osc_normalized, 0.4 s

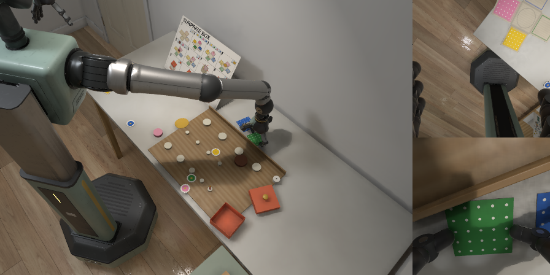R 314 -774 8, 0 -1 -100, 80 61 0, 58, tips 0 -38 135, 23 93 137, 0 38 137, -23 92 138. L 449 184 396, 0 0 -100, 0 -100 0, 126, tips 0 76 145, 23 -74 147, 0 -74 147, -23 -74 147. Base. Camera -594 -731 1252, 56 12 -82, 23 -97 1

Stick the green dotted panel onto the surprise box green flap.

[0.027, 0.074, 0.357, -0.013, 0.003, 0.046, 0.32, 0.000, -0.019, 0.002, 0.000, -0.024, 0.012, 0.000, 0.030, 0.006, 0.000, -0.028, 0.015, 0.005, -0.009, -0.001, 0.000, 0.000, 0.000, -1.00, 0.000, 0.000, 0.000, 0.000, 0.000, 0.000, 0.000, 0.000, 0.000, 0.000, 0.000, 0.000, 0.000, 0.000, 0.000]
